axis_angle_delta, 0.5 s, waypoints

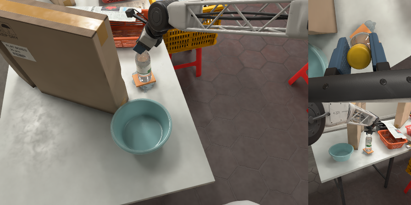R 1227 -167 976, 55 14 -82, 25 -97 0, 31. Camera 831 368 1597, 30 -45 -84, -87 -49 -4

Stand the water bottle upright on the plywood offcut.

position: 0.0 0.1 -1.7; rotation: -0.29 0.88 0.37 0.1; gripper: 0.0
